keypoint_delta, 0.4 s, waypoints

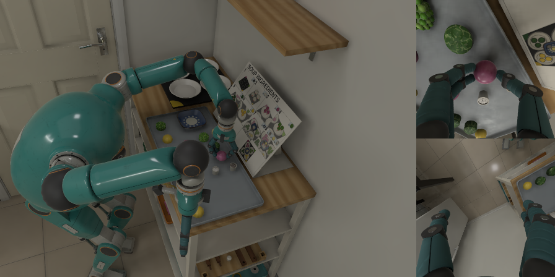R 1 727 455, 0 100 0, 10 0 100, 126, tips 0 -75 146, 12 74 147, -12 74 147. L 126 999 954, 1 100 0, 95 -1 -32, 35, tips 0 27 145, 12 -25 146, -12 -26 147. Base. Camera 1039, 5 69 72, 100 -7 0

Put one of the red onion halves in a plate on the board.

R500500500499499500499500500 L488442550487501514512500487t500494498i500503499m500505499 B500500500
